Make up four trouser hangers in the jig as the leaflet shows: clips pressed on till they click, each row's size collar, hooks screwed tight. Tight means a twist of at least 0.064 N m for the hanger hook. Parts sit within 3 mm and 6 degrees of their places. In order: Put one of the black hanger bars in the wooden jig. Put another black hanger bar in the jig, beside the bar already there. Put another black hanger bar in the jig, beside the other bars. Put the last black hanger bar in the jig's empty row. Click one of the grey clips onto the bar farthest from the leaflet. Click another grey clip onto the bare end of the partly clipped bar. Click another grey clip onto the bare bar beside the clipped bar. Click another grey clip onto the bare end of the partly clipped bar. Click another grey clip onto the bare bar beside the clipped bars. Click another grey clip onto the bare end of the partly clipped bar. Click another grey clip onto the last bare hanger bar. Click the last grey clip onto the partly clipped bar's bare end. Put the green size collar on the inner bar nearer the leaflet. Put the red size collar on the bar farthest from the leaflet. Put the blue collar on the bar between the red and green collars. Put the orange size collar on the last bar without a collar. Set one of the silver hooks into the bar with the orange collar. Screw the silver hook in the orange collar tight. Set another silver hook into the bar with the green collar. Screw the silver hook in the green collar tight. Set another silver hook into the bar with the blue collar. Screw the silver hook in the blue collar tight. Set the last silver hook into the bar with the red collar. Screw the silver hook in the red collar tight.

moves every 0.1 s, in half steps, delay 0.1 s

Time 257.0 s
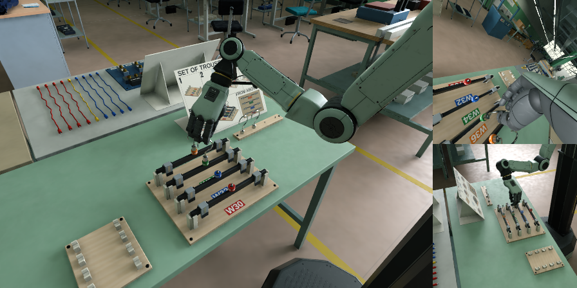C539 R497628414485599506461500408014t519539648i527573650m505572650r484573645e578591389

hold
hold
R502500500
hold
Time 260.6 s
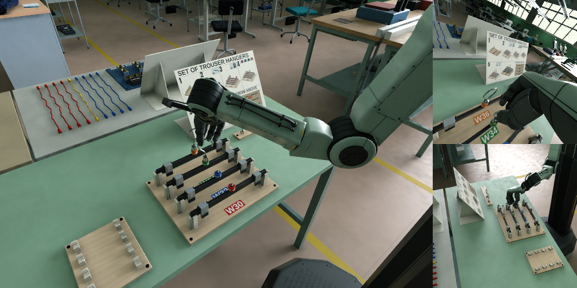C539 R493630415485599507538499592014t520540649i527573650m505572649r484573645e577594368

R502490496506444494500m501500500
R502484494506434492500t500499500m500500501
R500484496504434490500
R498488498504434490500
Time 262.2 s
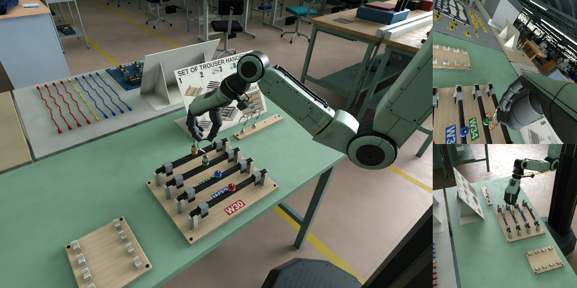C539 R495626413499600501401499512014t519539649i527573650m505572650r484573645e595598372

R506500500506434506500
R506500500506434506500
R506502502508434506500
R506502502508434504500
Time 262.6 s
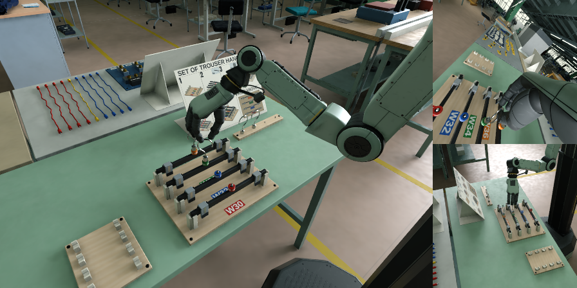C539 R496626413492600504408495461014t519539649i527573650m505572650r484573645e591597377

R504502502510434502500
R504504502510434500500
R504508504508434498500
R502514504508434496500
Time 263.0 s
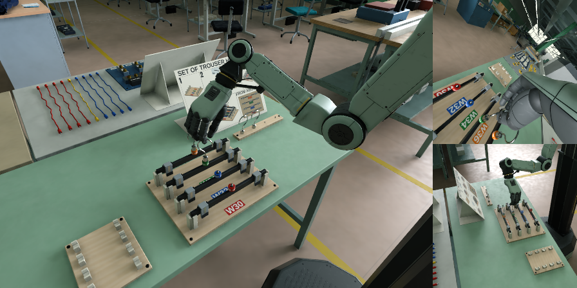C539 R497627413486599507439497421014t519539649i527573650m505572650r484573645e583594385

R500514502508448494500
R500506500504474496500
hold
hold
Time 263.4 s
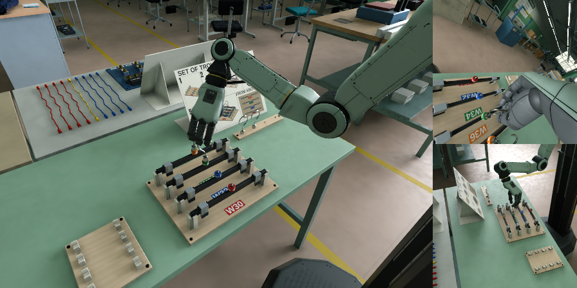C539 R497629414485599507472502404014t519539649i527573650m505572650r484573645e575590390

R502500500
hold
R500502500500504500500
R498506500496526502500
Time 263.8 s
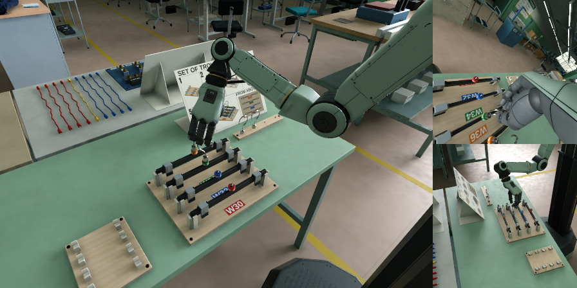C539 R497629414486599507471502404014t519539649i527573650m505572650r484573645e575590390

R498510498492552502500
R500506496490564502500
R500500496490566502500t500501500m500500499
R496500496490566500500m500500499
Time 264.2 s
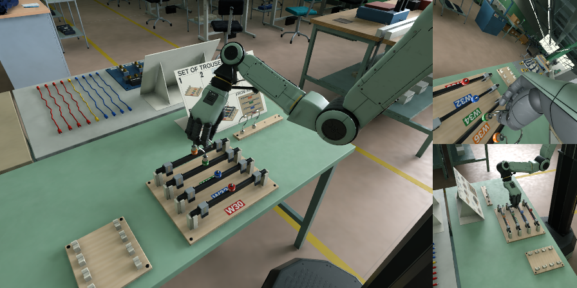C539 R497631414487599506442498418015t519539649i527573650m505573650r484573645e582593386

R494500498490566498500
R494498498490566496500
R494498498492566494500
R494500498494566494500
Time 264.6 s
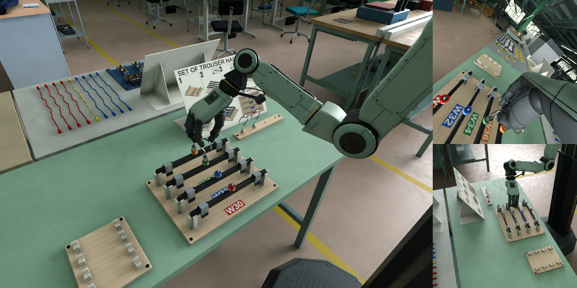C539 R496630413493600503410495457015t519539649i527573650m505573650r484573645e591597378

R494500500494566494500t500502500
R494498500496566496500
R496500500498564496500
R496500500498564498500
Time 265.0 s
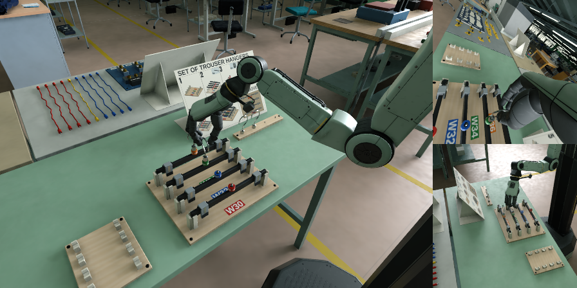C539 R495630413499600500400499507014t519539649i527573650m505573650r484573645e596598372

R496500502500564498500
R496500502502562500500
R496500500502562502500t501501499m500499500
R498500500502564506500
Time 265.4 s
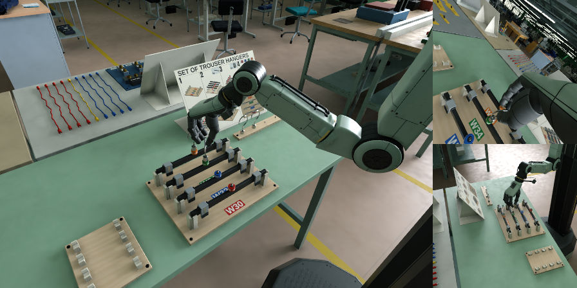C539 R494630413500600500415500553014t519540649i527573650m505573650r484573645e598599369

R498498502502564506500t501500499
R500500502502564508500m500499500
R498500502502564510500
R500500502500564510500
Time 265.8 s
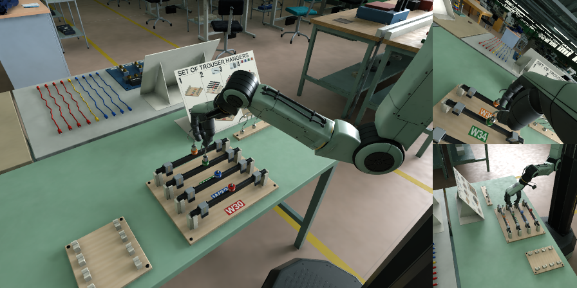C539 R494630414494600502451496587014t520540648i527573650m505573650r484573645e595598367

R500500502498566510500
R500500504496566508500t500501500
R500500504496566508500
R500500504494566506500
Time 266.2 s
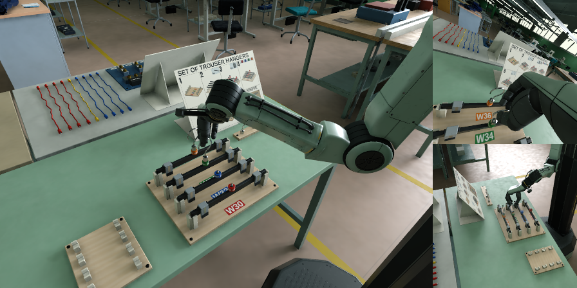C539 R494630415487599505500495600014t520539648i527573650m505573650r484573645e587597367

R502500504492566504500m501500500
R500498502494536502500t500501500
R498496498500482496500
R500490496504444492500
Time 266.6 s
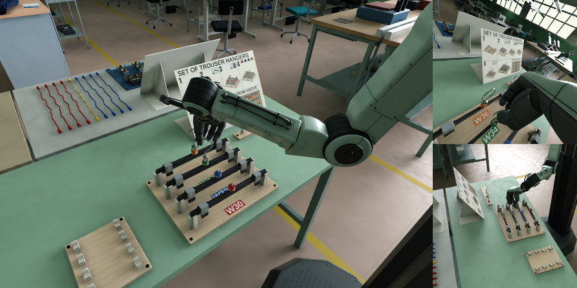C539 R493630415485599507541500591014t520540648i527573650m506573650r484573645e576594369

R502484496506434492500m499500500
R500484496506434492500t500499500
R498488496504434490500
R498494498502432490500
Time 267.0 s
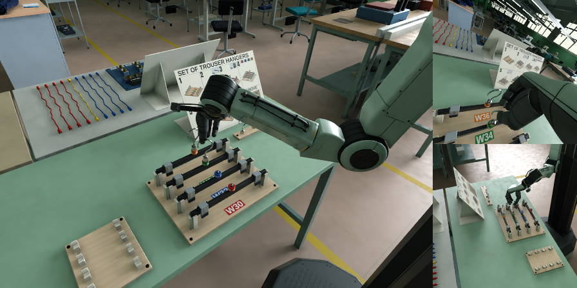C539 R493627414490599504489494599014t520540648i527573650m505573650r484573645e589597367

R500498498500432490500
R502500496500434490500
R502500496498434492500
R502500498498434494500
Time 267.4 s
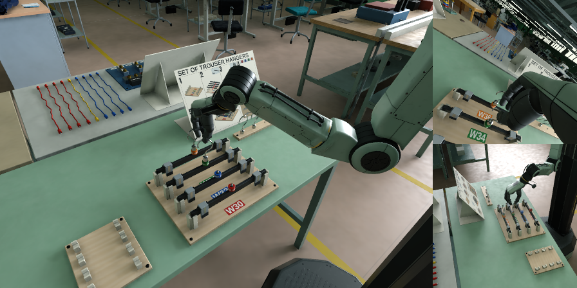C539 R494626414496600502447496585014t520539648i527573650m505573650r484573645e594598368

R502500498498436496500
R502500498498436498500
R502500500500436500500
R504500500500438502500
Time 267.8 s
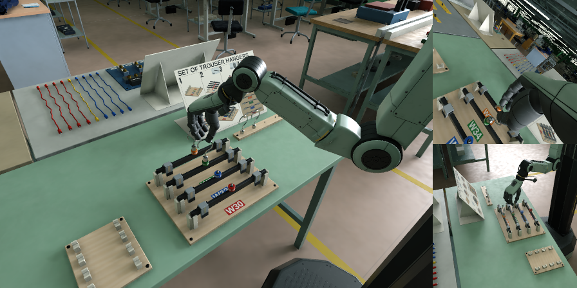C539 R494626413500600500412500548014t520539648i527573650m505573650r484573645e597598369

R504498498500436502500
R504500500502434504500
R506502500504434506500
R506500500506434506500
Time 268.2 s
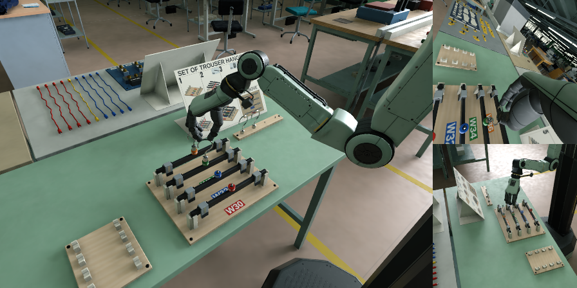C539 R495626413498600502400498500014t520539648i527573650m505573650r484573645e595598373

R506500500506434506500
R506502502508434506500
R506502502508434504500
R504502502508434502500
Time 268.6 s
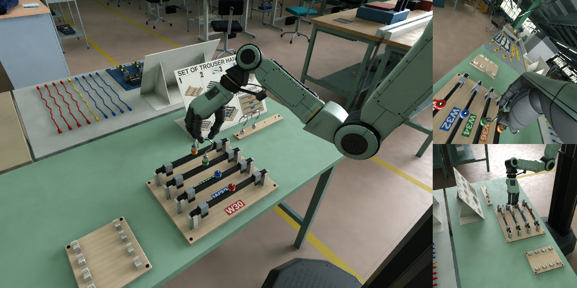C539 R496626413489599505416494445014t520539648i527573650m505573650r484573645e588596381

R504504502510434500500
R504508502510434498500
R502512502508434496500
R502514504508446494500
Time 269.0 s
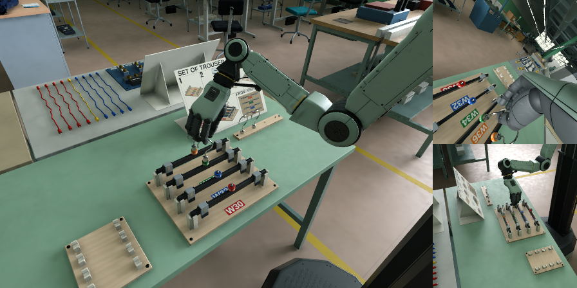C539 R497627414485599507448498414014t520539648i527573650m505573650r484573645e581593386

R500508502504472496500
hold
hold
hold
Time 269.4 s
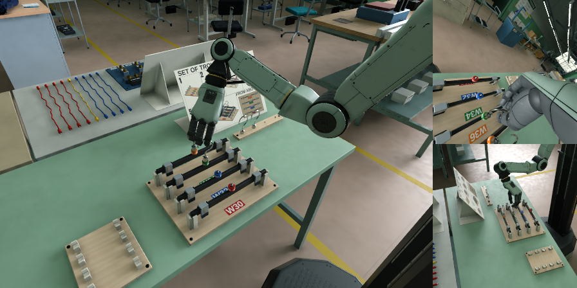C539 R497629414486599506472502404014t520539648i527573650m505573650r484573645e575590390

hold
hold
R500500500
hold
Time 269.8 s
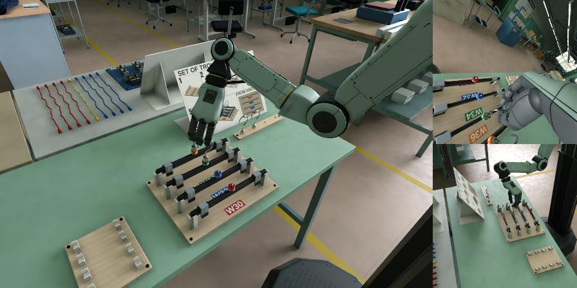C539 R497629414486599506471502404014t520539648i527573650m505573650r484573645e575590390

hold
R500506498496528502500
R500510496492556504500
R500506496490566502500
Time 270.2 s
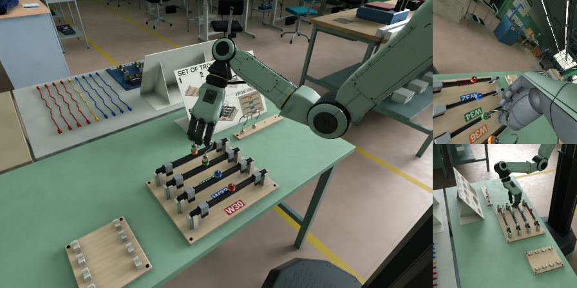C539 R497630414486599506463501407014t520539648i527573650m505573650r484573645e577591389

R498500496490566500500
R496500498490566500500
R494500498490566498500
R494500498490566496500t500501501
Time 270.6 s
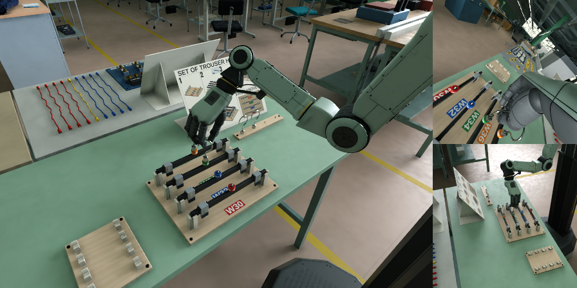C539 R496630413490599505419495442015t520539648i527573650m505573650r484573645e589596379

R494500500492566494500
R494498500494568494500
R494498498494568494500
R494500500496566496500
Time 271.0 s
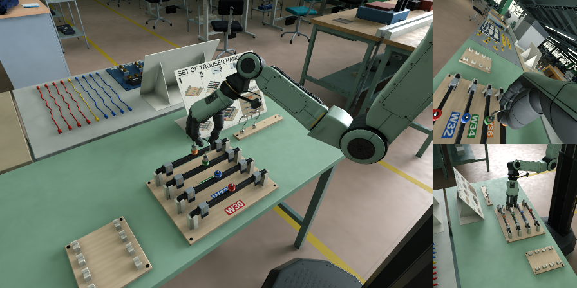C539 R495630413496600502401497483015t519539649i527573650m505573650r484573645e594598374

R494500502498564496500t500502499
R496500500500562498500m501499499
R496500500500562500500
R496498502500564502500
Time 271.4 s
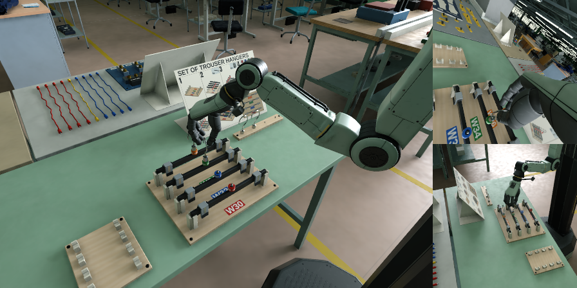C539 R495630413500600500405500532014t519540649i527573650m505573650r484573645e597599370

R498498502502564502500m500499500
R498500500502562504500
R498500502502562506500m499499500
R498500502502564508500
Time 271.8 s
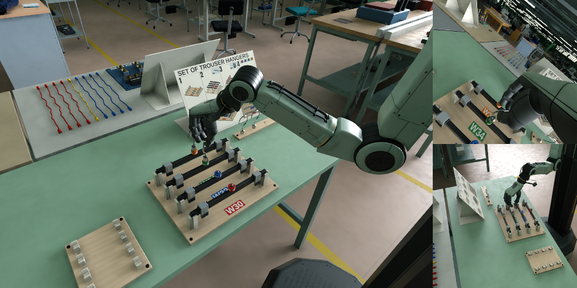C539 R494630413497600500432498573014t519540649i527573650m506573650r484573645e597599368

R498500502502566508500
R500498502500566510500t500500499
R500500502500566510500
R500500504498566510500
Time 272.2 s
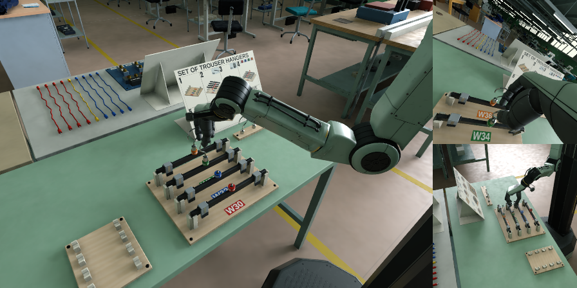C539 R494630414490599503476495597014t519540649i527573650m505573650r484573645e592598367

R500500504494566508500t501500500
R502500502492566506500r500499500
R502500504492564504500t501504499i500498499r500495500
R500498502496530500500t501508498i500495499m500498499r500494500
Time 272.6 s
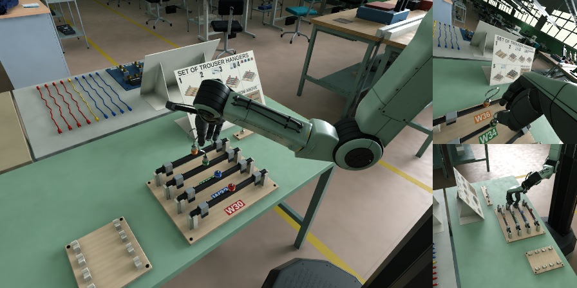C539 R494630415485599506533499595015t519539648i527573650m505573650r484573645e577594368

R498494498502476496500t501509498m500497499
R500490496506444494500t500505499r500499499
R502484496506434492500t499500500m500497499r500499500
R500484496504432490500t500499500i500501500m501500500r500505500
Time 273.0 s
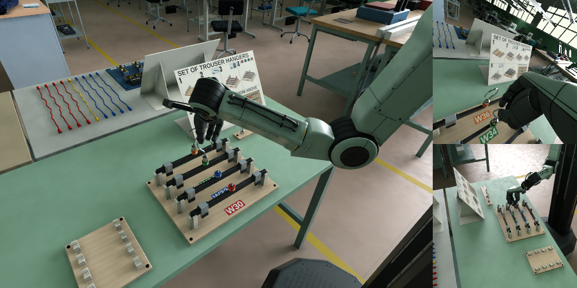C539 R493628415487599506514496599004t520547647i527568649m505570649r484568645e584596367

R498488496504434490500t499493502i500505501m500503501r500505501
R498494498502434490500r500505500
R500498498500434488500
R502500496500434490500
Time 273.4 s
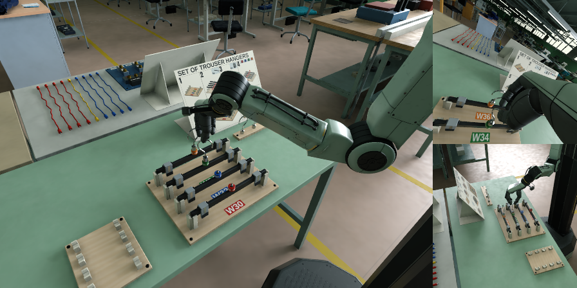C539 R493626414492600503469495595012t519541648i527571650m505572650r484573646e591598367

R502500496498432492500
R502500498498434494500
R500500500498436496500
R502500498498436498500
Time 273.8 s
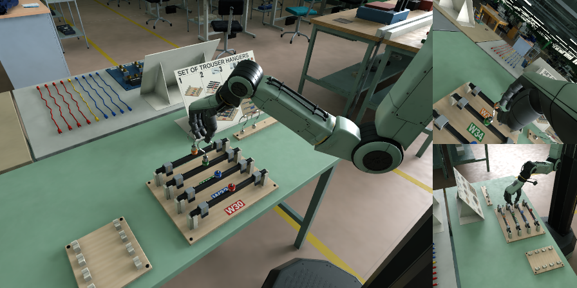C539 R494626413500600501422499563014t519540649i527572650m505573650r484573645e596598369

R504498498498436500500
R504498500500436502500
R504500500502436504500
R506502500502436504500
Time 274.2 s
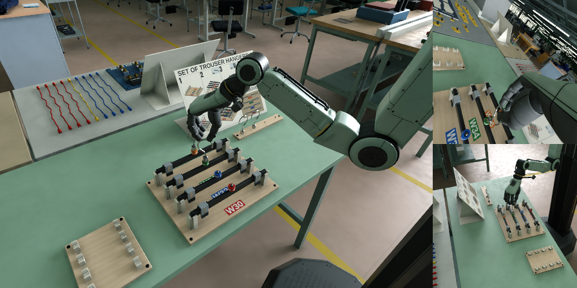C539 R495626413500600501403500524014t519540649i527572650m505573650r484573645e596598371

R506502500504434506500
R504500500506434506500
R506500500506434506500
R506502502508434506500
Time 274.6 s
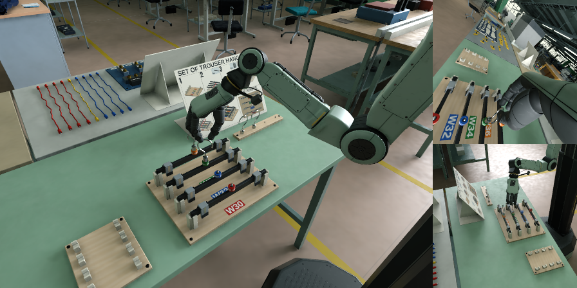C539 R496626413493600504405495468014t519540649i527572650m505573650r484573645e591597377

R506502502508434504500
R504502502510434502500
R504504502510434500500
R504508502510434498500
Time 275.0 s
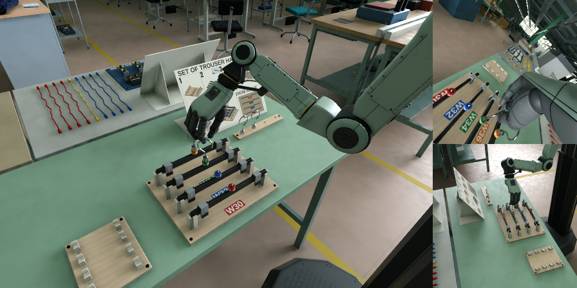C539 R496627413487599506429495430014t519540649i527572650m505573650r484573645e586595383

R502514504508434496500
R500514504506446494500
R500506502502474496500
hold
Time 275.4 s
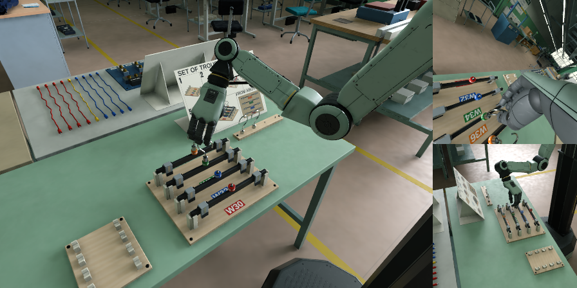C539 R497629414485599506469502405014t519540649i527572650m505573650r484573645e576590390

hold
hold
hold
R498508498496528500500
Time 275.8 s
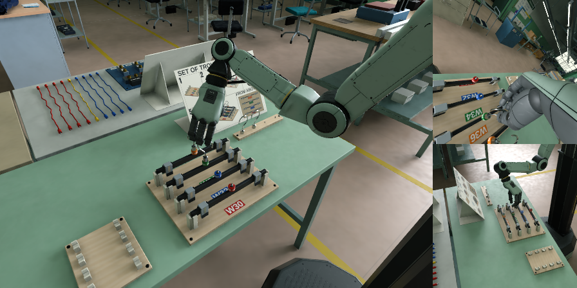C539 R497629414486599506471502404014t519540649i527572650m505573650r484573645e575590390

R498512496492558502500
R500506496492568502500
R498500496490570502500
R496500496490570500500t501500500
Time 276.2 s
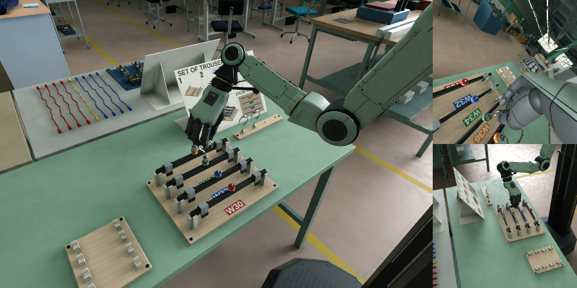C539 R497631413488599506435497424015t519539649i527572650m505573650r484573645e585595383

R494500498490570496500
R494498500490570496500t501501500
R494498500492568496500
R496498498494568494500
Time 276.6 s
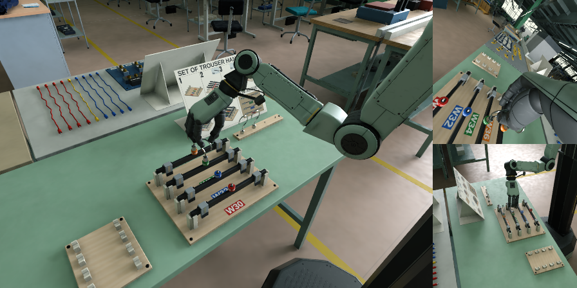C539 R496631413494600503405495468015t519539649i527572650m505573650r484573645e593597375

R496498498494566494500m501499500
R494500500496566496500
R494500502498564496500
R496500502500562498500
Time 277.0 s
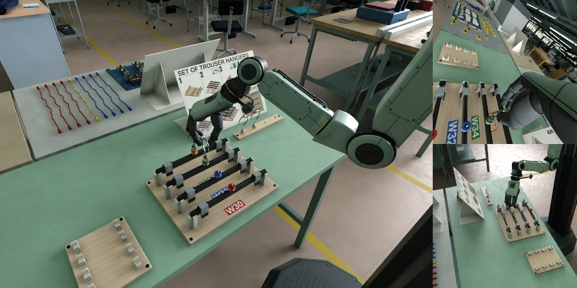C539 R495631413500600500402500518015t519539649i527572650m506573650r484573645e597598370

R496500502500562500500
R496500500502564502500m499499500
R496500500502564504500
R498500502502562506500t501501500
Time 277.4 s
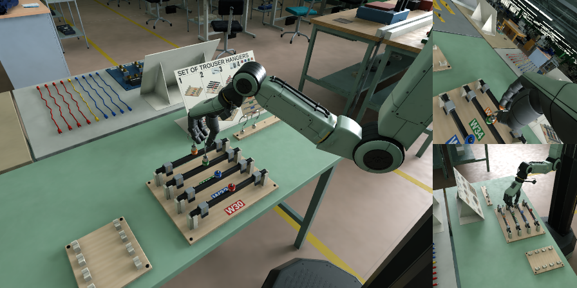C539 R494631413500600500418500557015t519539649i527572650m506573650r484573645e598599368

R498500502502564506500m500499499
R498500502502566508500
R500498502502566510500
R500498502500566510500
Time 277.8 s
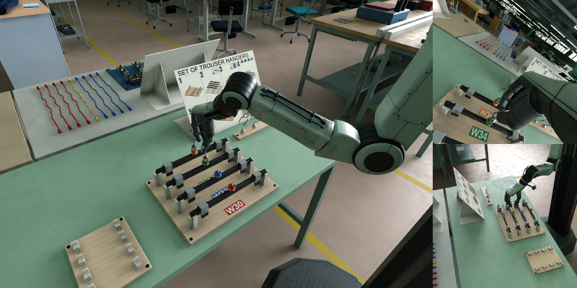C539 R494630414494600502455496589015t520539649i527572650m505573650r484573645e595598367

R500500502498560508500t501502499
R500500502498550506500t501503499
R500500502498542506500t502504499
R500500502498536504500t503505499m500497499
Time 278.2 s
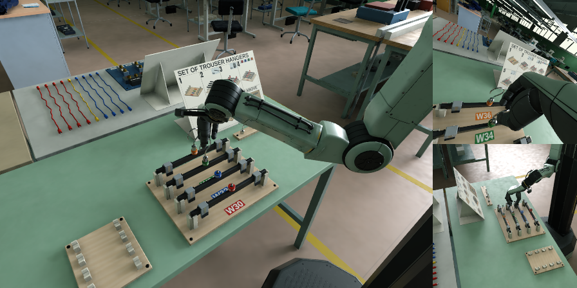C539 R494630414488599505499495600017t518537649i527572650m505574650r484573645e587597367

R500500502498530502500t504506499
R500500500496522502500m500496499
Rt505507499
R502502500500504500500t506508499m500494498
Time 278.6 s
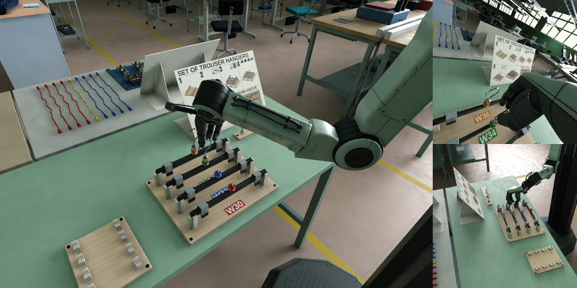C539 R493630415486599506521497598019t516536649i527572650m505576651r484573645e582595368

Rt507509498
Rm500493497
R500502500500494498500t508507498i500503500m500495497r500503500
R500502500502474496500t508503498i500506500m499499497r500506500
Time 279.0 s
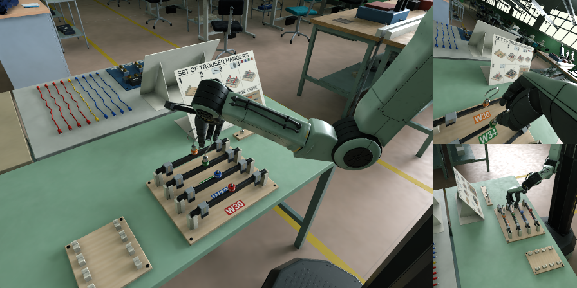C539 R494630415486599506522497597019t517536649i527572650m506576651r484573645e581595368

R500502500502454494500t508498498i500509500m499503498r500509500
R500498498502444492500t506493499i500511500m499506498r500510500
R500490498504448492500t503491499m500509499
R500470498502470496500t497492501i500504500m500507501r500504500
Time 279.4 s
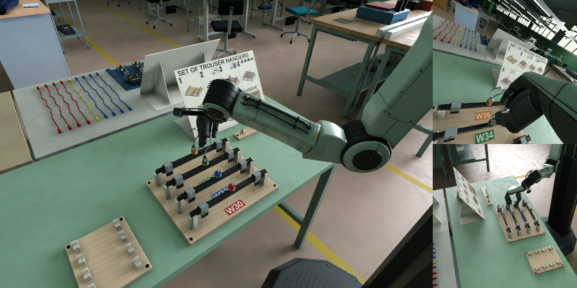C539 R494630414490599504486495599029t525533647i527583650m505580648r484584645e590598367

R506458508500488500500t495495501m501504502
R521468533502492500500
R540488557502488498500t497499501
R557506578502484498500
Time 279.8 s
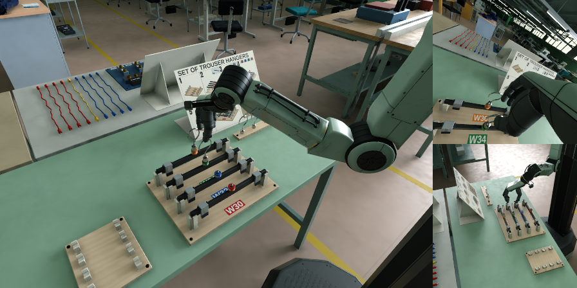C539 R497623419491600504474494596040t521527648i527586650m505585650r484586645e593598368

R567518592504482498500
R569524595504482498500
R565528592504482498500
R565532592504482496500
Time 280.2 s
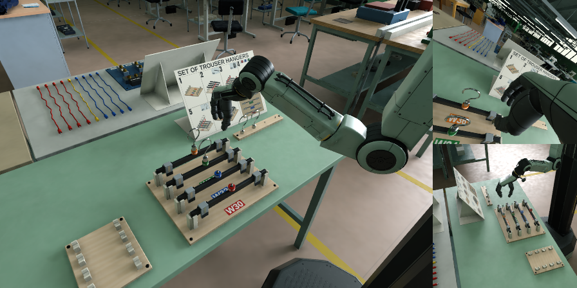C539 R510626436492600504462493592040t520526649i527586650m506585650r484586645e601599368

R567534594504484496500
R567534596504486498500
R569534597504486498500
R571534597504486498500
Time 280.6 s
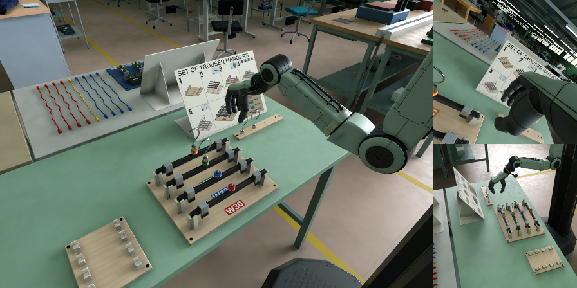C539 R524634457494600505450493586040t520526649i527586650m506585650r484586645e604599370

R571534599504488498500
R569532599504492498500
R563528592502494498500
R550520570
